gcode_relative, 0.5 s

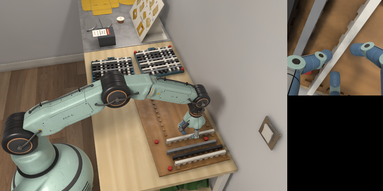R -496 -494 47, 0 -1 -100, 73 -69 0, 38, tips 0 -14 147, 30 16 146, -29 17 147. Base. Camera -702 254 1073, 37 -59 -72, -85 -53 0

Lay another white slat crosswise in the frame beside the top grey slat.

G91 G1 X-0.5 Y-0.1 Z-10.6
